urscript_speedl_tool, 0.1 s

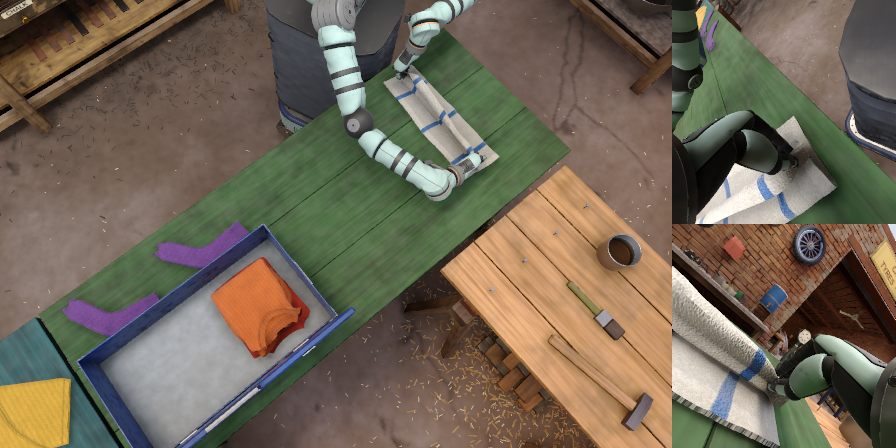R 459 1431 672, 48 79 38, 70 -61 37, 2, tips 14 28 105, 19 43 106, 4 43 106. L 247 1423 981, 24 95 19, 69 -31 65, 0, tips 11 -31 105, 14 -44 105, 3 -43 105. Base. Camera 1470, 2 95 31, 100 -2 0

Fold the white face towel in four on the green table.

speedl(in_tool([-0.006, -0.003, 0.005, 0.00, 0.00, 0.00]), a=5) # right
rq_move(255) # right
set_thumb([0.000, 0.000, 0.000]) # right
set_index([0.000, 0.000, 0.000]) # right
set_middle([0.000, 0.000, 0.000]) # right
speedl(in_tool([0.001, -0.008, 0.002, 0.00, 0.00, 0.00]), a=5) # left
rq_move(255) # left
set_thumb([0.000, 0.000, 0.000]) # left
set_index([0.000, 0.000, 0.000]) # left
set_middle([0.000, 0.000, 0.000]) # left
set_base([0.000, 0.000, 0.00])
